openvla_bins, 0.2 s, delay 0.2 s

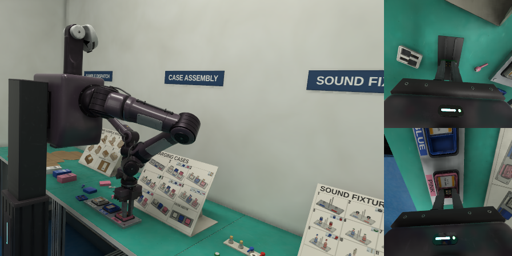R -277 368 1121, -8 99 11, 65 -3 76, 18. L -361 329 1433, -9 99 12, -43 7 -90, 13. Base. Camera 550, 8 -99 -12

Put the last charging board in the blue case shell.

128 124 128 128 128 128 42 129 124 128 128 128 128 26 128 128 128
